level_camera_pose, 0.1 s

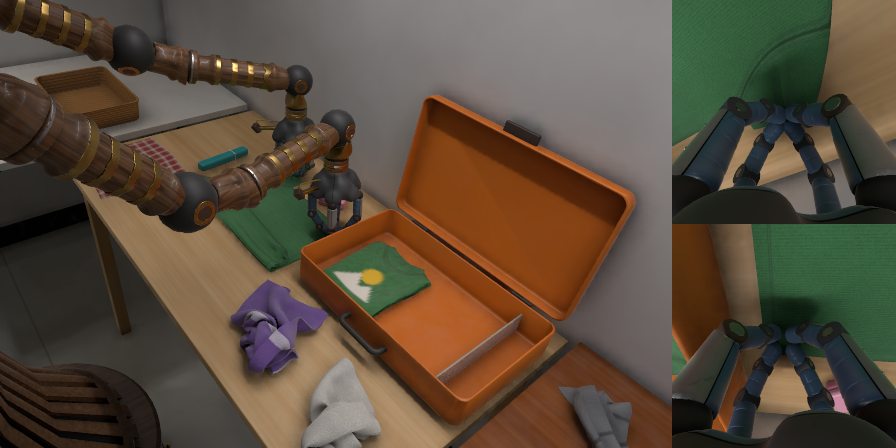R 64 830 1051, 5 100 -7, 12 6 99, 16, tips 0 -19 179, 16 0 178, 0 17 178, -18 0 178. L -56 832 1316, 0 100 0, -80 0 60, 8, tips 0 15 174, 10 1 172, 0 -12 173, -12 1 172. Base. Camera 850, 5 61 79, 100 -8 0
R516708513505600493512506599016t500500500i500500500m500500500r500500500 L486708579500600500420500560008t500500500i500500500m500500500r500500500 B500500500

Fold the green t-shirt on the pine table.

R516706513505600493512506599010t500505500i497500501m500497501r504500500 L485705579500600500420500560000t500486492i483499488m500519487r519499487
